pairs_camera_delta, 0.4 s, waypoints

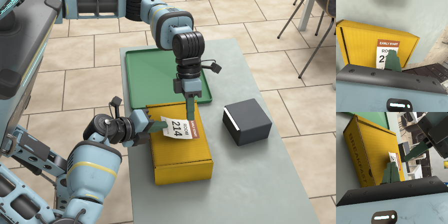R -17 41 1057, 75 -5 66, 48 -64 -59, 0. L 66 11 1062, 5 93 37, 13 36 -92, 0. Base. Camera 916, 0 -69 -73

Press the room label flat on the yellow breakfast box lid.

R: position x=-4 y=+10 z=+11 grip=+1 | L: position x=+3 y=+33 z=+11 rotation rx=-0.1 ry=+0.1 rz=-0.2 grip=+1 | base forward=+0 left=+0 turn_left=+0.0
